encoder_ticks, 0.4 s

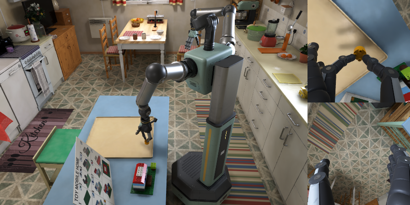R joints -29 138 29 95 -75 40 35, 528 -389 395, 0 0 -100, 0 100 0, 126, tips 0 -75 145, 23 74 147, 0 74 147, -23 74 147. L joints 39 126 -99 135 -31 -11 86, 115 517 84, 1 0 -100, -100 7 -1, 14, tips 0 17 144, 23 -87 140, 0 -15 146, -23 -86 142. Torso joints 785. Base. Camera -769 1164 1112, 64 -52 -56, -65 -76 -3
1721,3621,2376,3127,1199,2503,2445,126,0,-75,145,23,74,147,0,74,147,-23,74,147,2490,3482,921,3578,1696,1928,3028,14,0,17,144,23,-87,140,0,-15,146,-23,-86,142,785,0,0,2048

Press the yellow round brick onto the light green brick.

1719,3623,2377,3125,1200,2504,2445,126,0,-75,145,23,74,147,0,74,147,-23,74,147,2496,3627,801,3521,1772,2051,2857,0,0,7,141,23,-78,145,0,1,140,-23,-89,139,785,0,0,2048
